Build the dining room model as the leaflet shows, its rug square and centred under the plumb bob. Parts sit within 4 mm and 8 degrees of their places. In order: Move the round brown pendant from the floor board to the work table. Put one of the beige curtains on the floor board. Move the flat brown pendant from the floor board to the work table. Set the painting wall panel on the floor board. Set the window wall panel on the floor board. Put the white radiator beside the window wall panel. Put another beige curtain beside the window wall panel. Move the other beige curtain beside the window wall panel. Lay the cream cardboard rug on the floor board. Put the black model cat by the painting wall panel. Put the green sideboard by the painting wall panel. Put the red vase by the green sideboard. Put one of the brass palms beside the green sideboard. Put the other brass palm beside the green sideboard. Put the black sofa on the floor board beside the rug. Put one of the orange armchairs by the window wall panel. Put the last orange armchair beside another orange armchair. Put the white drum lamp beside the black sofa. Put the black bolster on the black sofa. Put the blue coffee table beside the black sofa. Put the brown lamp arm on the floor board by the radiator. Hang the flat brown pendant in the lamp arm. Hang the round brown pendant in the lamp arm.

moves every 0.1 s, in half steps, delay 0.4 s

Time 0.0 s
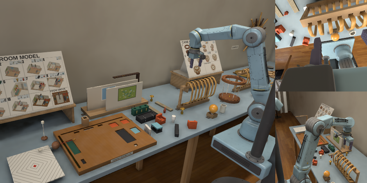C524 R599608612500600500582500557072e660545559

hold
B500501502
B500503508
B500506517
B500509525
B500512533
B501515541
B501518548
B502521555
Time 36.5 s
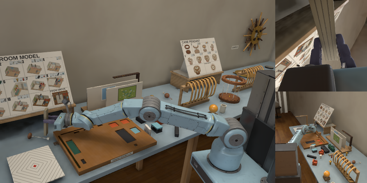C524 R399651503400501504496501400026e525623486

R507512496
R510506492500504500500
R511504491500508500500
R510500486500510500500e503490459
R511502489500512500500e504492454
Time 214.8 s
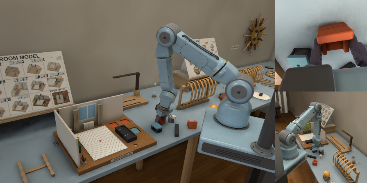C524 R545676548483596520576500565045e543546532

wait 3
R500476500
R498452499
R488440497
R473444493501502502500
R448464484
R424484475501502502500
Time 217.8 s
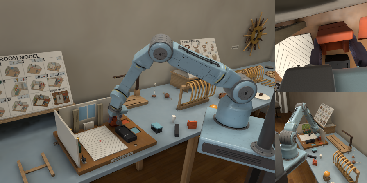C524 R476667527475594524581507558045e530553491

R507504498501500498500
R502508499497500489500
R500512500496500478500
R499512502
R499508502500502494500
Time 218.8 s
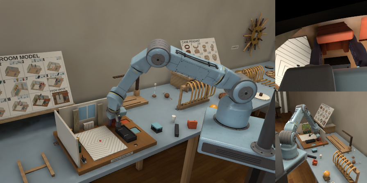C524 R476672527485596523582499558045e528559491

hold
hold
hold
hold
hold
R499494498
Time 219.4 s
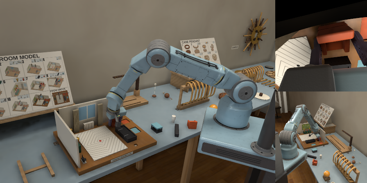C524 R476672527485596523582499558055e528559491

R497486495
R500476492
R504468493
R508464492
R512466493
R525474499498502499500
R546486506494504500500
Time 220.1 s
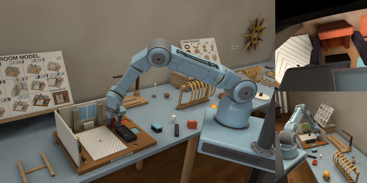C524 R476668526485596523582499558055e530555489

R575496514486512498500
R600500519478520496500
R616502522472526495500
R620502523467532493500
R620502523466534489500
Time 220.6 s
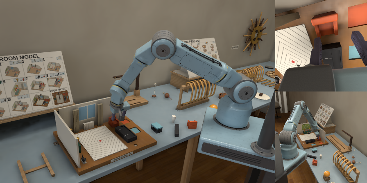C524 R487662526486597519584502554055e534545493

R622502523466534487500
R623502521466532487500
R622500523471530486500
R624500526477524487500
R622502525484516489500
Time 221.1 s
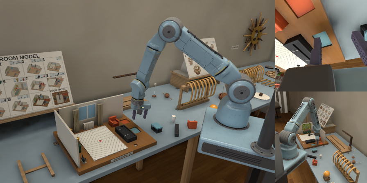C524 R519662532496600493596506526055e547535524

R621502527491508494500
R619502526
R621502529
R621502529
R609502526500500500500
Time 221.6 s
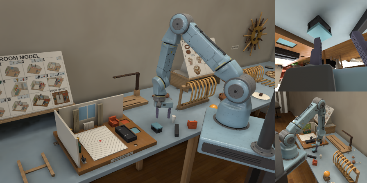C524 R552663539502597475600500507055e565533549

R598504523
R569516513
R541526503
R517518498
R504506499
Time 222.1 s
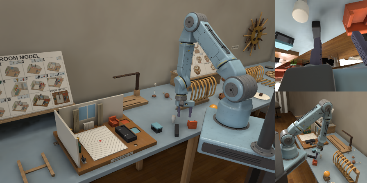C524 R581663545502597475600500507055e587533565

R500500500
hold
R500504500
R501524496500504500500
R502544492500508500500
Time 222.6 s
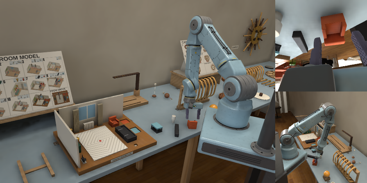C524 R589667546502597475600500507055e590537570

R500544492
R500532492500502500500
R504516495
R506506500
hold
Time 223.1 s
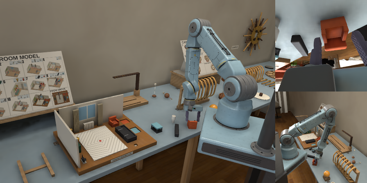C524 R589674545501597475600500504055e590545575

hold
R500500500500500500460
R500498500500500500460
R500500500500500500460
R500500500500500500460
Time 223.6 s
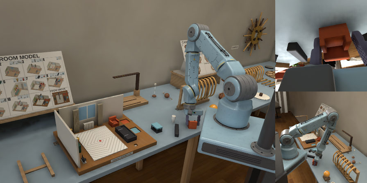C524 R590676544501597475600500503055e591548577

R500500500500500500490
R500500500500500500490
R500500500500500500490
hold
hold
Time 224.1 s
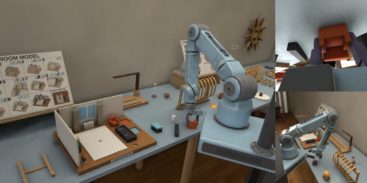C524 R590676544501597475600500503045e591548577

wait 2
R500474500500498500500
R498448499501494502500
R493436494502478507500
R486438492503464511500
R473446486505456514500
R460462479505454514500
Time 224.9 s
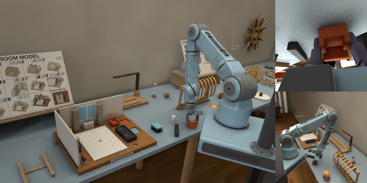C524 R589671544501597475600500505045e591541574

R445480473506444514500
R438492469508436517500
R434496467507428519500
R432498467509424519500
R434500467510422517500
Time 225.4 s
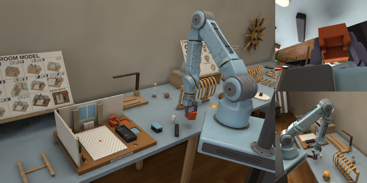C524 R582659540499598479591510540045e586528561

R436502470512422516500
R438500477512422516500
R436500483513422514500
R435500488513422512500
R434500490513422512500
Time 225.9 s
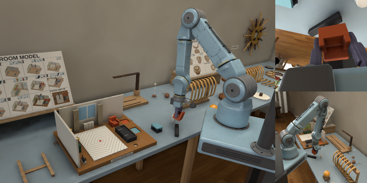C524 R563658531495599486534515593045e570527547

R437500495514422510500
R435500501514422508500
R434500507514422508500
R436500514516422509500
R435500519517420507500
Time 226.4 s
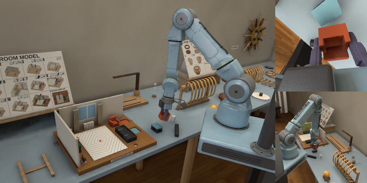C524 R545658528492599494460503592045e558527532

R434500521517422505500
R432500527518422503500
R432500529518422503500
R428498536518422501500
R425498538517426498500
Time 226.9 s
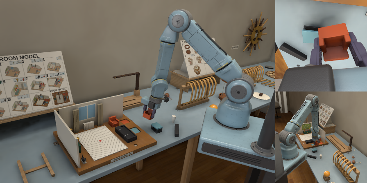C524 R529658531488599500412490546045e553529526

R428500534515434498500
R438502529513446499500
R455514521510458501500
R475528514508470500500
R490544506506478500500
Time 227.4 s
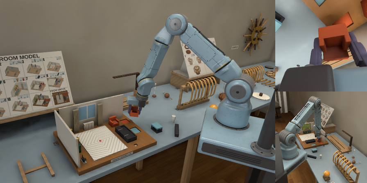C524 R508658541486599508406489469045e553536536

R496548501504484499500
R501532498
R500512500502498501500
R500500500
hold
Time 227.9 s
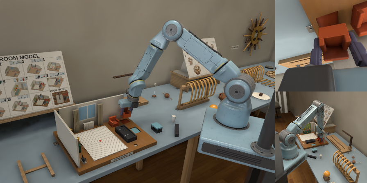C524 R501667544484598511418493443045e547545538

hold
R500504500498500499500
R498510499
R499512502
R500510500499498502500
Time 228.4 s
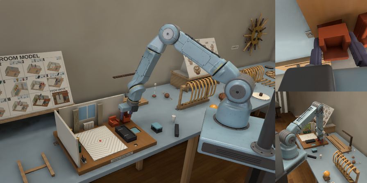C524 R501668544484598512418493443045e546546537

R501506504
R502504507502500499500
R501504502513500497500
R501506498521500498500
R501506498517500498500
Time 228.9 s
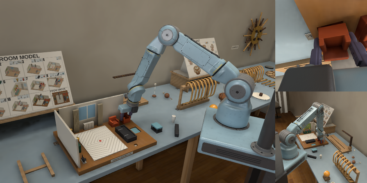C524 R501671544483598510419492442045e545548538

R499504498
hold
R500502500
hold
hold
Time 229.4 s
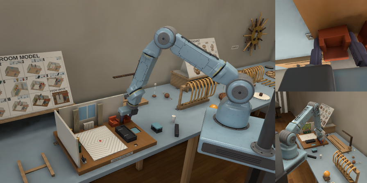C524 R501672544484596521419500442045e538547523

R500502500501500498510
hold
hold
hold
hold
hold
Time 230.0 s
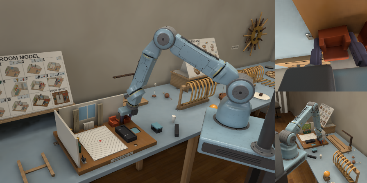C524 R501672544485597522419501442049e539548524

R502494501
R506488500
R507478498
R506470493
R508464492
R510466492498500499478
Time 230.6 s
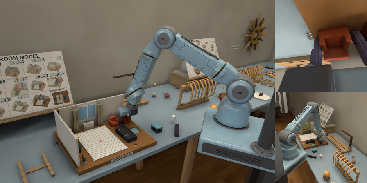C524 R502670544485597522419501442055e539546524

R523474498498502499500
R542484505498504499500
R566492508494510498500
R587496516492516500500
R604498520488522499500
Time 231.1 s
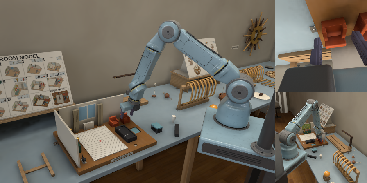C524 R505663543485597521418500442047e544539524

R614498517485528496500
R624498524483534493500e518486524
R622498523485534494500e524488542
R621498519485532494500e532490557
R620498523486530492500
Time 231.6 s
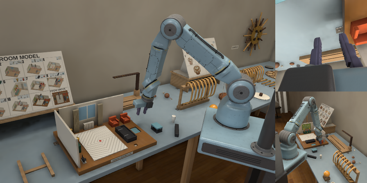C524 R529661547490598514410497457033e546533519

R613498519488526492500
R601500517491520494500
R575512512495512496500
R543524508499506498500
R520522503
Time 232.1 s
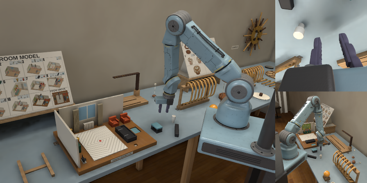C524 R561660552498600503401498485033e555530532

hold
hold
hold
hold
hold
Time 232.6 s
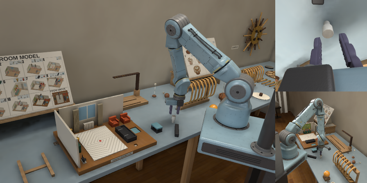C524 R573664554500600500400500491033e553536537

R500522500
R500542500
R498542499
R498528499
R498516501
R496506501
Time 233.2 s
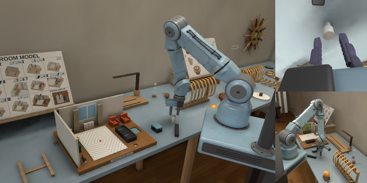C524 R573670554500600500400500491033e549541538

R496500499
hold
hold
R500500500498500499467
hold
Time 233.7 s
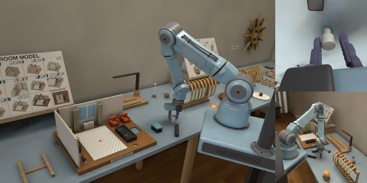C524 R572672554500600501400500491033e546546538

hold
hold
hold
hold
hold
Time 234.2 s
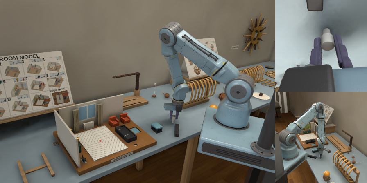C524 R572673554500600500400500491022e547545539

hold
R500472500
R499444498
R493428488499500502500
R482428476498500501500
R461446454496500501500e551430479
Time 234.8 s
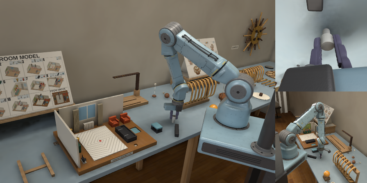C524 R572670554500600500400500491022e549543538

R443468435496500501500e524458471
R434488424494500498500e504480472
R434496422494500500500e493492473
R432500421495500503500e471500448
R428500416493500502500
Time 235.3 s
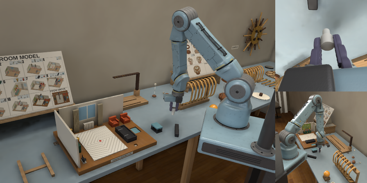C524 R564655545499600498400499491022e562523533

R427500412494500500500
R423500409494500500500
R417500403491502502500
R413500400491502502500
R417500403493500502500
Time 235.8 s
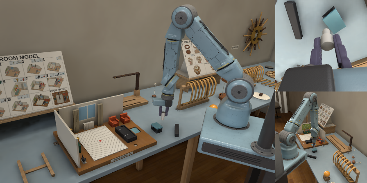C524 R547654525498600493401498490022e553523515

R421500404493500502500
R428502416
R448514440496502501500
R468530464
R485548486
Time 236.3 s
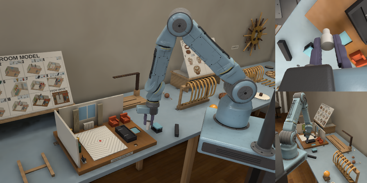C524 R525655499497599486401496490022e546527488

R497554495
R500536500
R499512502
hold
hold
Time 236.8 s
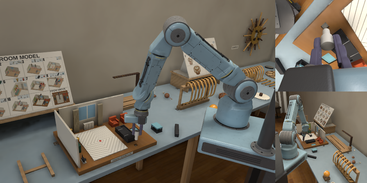C524 R515664487497599484401495491022e540536482

hold
hold
R502504501498500499500
R501506502
R499508502498502499500
R500510500
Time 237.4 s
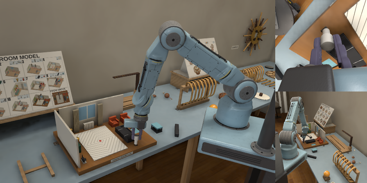C524 R514665487497599483401495491022e539538483

R501508502
R501504504502500501500
R500502500518500497500
R500504494533500494500e510514387
R500508494528500497500
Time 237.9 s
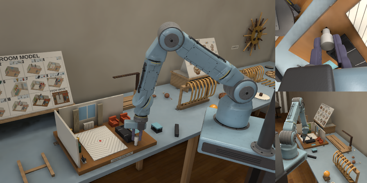C524 R515667488497598482400495492022e538539485

R499510498
hold
hold
hold
hold
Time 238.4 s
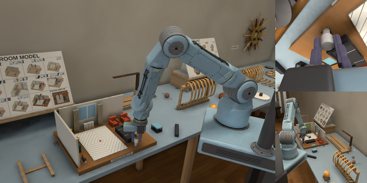C524 R515669487499600499400499492022e539542470

R501502498500500500511
hold
hold
hold
hold
hold
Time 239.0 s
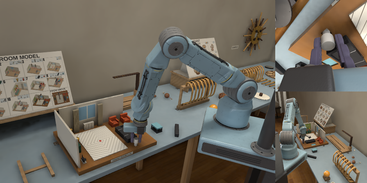C524 R515669487499600499400499492033e539542469

R502492501
R504484501
R504474501
R502466501500500500497
R505460504
R512460509498500499500
R522472517496500499500
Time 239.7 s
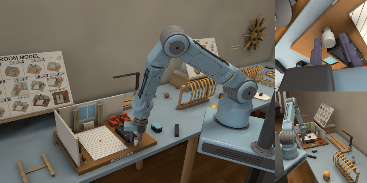C524 R515666487499600499400499492033e540540469

R535486530496502501500
R552496543492506500500e502476575
R568498554487508501500e502476600
R575500558483508502500e503482611
R578500563481508501500e507488612
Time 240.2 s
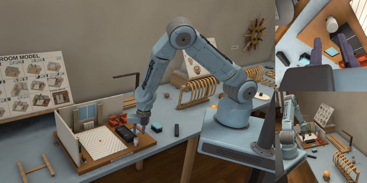C524 R520658491499600497400498492030e545531473

R580500563481508501500e510496606
R587500567479510501500e512502607
R594498573475512501500e516510614
R599498579473512501500
R597500576475512499500
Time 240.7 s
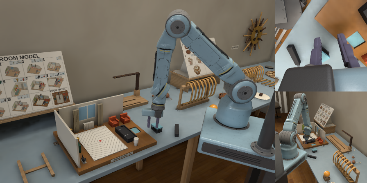C524 R542658508496598480400497502030e547527501

R593500571478510498500
R583504562482508499500
R556518544488504499500
R531536523492502498500
R512554503494502498500
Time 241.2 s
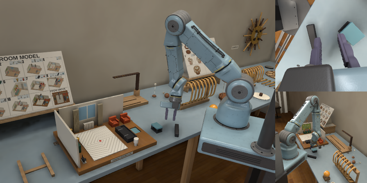C524 R568657528493591459401498513030e554531533

R502560492
R498538491
R499514496500502500500
hold
R500500500500500500500
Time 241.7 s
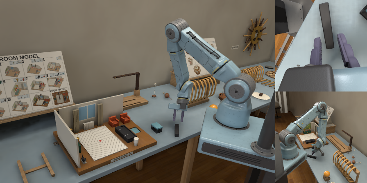C524 R574669531493588454401500515030e554545548

hold
hold
R498516491
R497532482
R497532482
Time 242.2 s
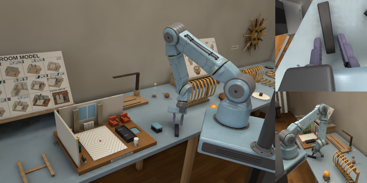C524 R574669531492588454401499515030e553547549

R497522489
R495510495
R494504498
hold
hold
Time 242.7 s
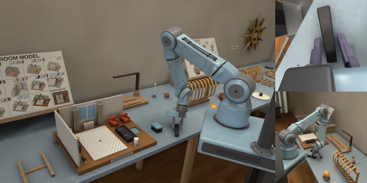C524 R574676528492588454401500515030e551553550

R500500500500500500470
hold
hold
hold
hold
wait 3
